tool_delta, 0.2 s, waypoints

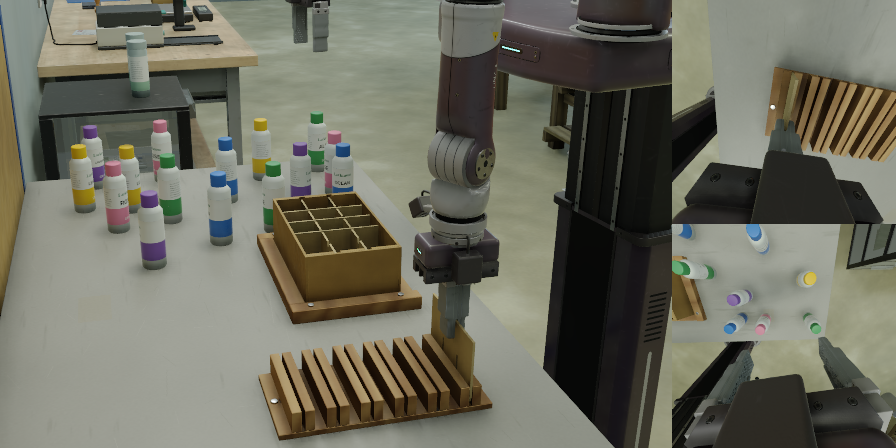R -52 322 1789, 0 100 0, -40 0 92, 94. L 147 541 1006, 0 100 0, -97 0 -25, 2. Base. Camera 625, 0 37 93, 100 0 0

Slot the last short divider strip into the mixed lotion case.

R500501499 L500500430499501501498 B500500500
